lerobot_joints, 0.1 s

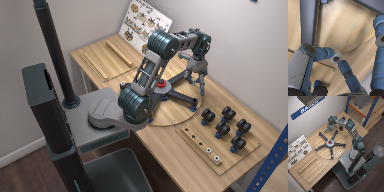R joints 44 -64 29 90 0 60 27, 581 32 129, 0 0 -100, 99 -13 0, 18, tips 0 -18 157, 98 0 155, 0 20 157, -98 0 156. Torso joints 586. Base. Camera -83 -820 1130, 27 63 -73, 91 -41 -1
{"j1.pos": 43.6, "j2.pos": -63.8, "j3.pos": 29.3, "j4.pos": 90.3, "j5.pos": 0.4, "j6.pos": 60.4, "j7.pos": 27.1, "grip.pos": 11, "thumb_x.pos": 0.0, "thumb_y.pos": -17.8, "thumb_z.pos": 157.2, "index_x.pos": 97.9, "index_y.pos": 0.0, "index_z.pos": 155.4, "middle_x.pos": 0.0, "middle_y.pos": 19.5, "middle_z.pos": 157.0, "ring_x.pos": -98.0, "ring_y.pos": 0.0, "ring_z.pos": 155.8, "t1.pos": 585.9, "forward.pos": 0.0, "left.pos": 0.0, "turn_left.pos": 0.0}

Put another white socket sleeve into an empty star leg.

{"j1.pos": 34.3, "j2.pos": -59.1, "j3.pos": 34.5, "j4.pos": 81.7, "j5.pos": 0.3, "j6.pos": 63.5, "j7.pos": 31.7, "grip.pos": 2, "thumb_x.pos": 0.0, "thumb_y.pos": -10.9, "thumb_z.pos": 154.2, "index_x.pos": 97.4, "index_y.pos": 0.0, "index_z.pos": 155.5, "middle_x.pos": 0.0, "middle_y.pos": 7.9, "middle_z.pos": 151.8, "ring_x.pos": -97.0, "ring_y.pos": 0.0, "ring_z.pos": 156.2, "t1.pos": 585.9, "forward.pos": 0.0, "left.pos": 0.0, "turn_left.pos": 0.0}
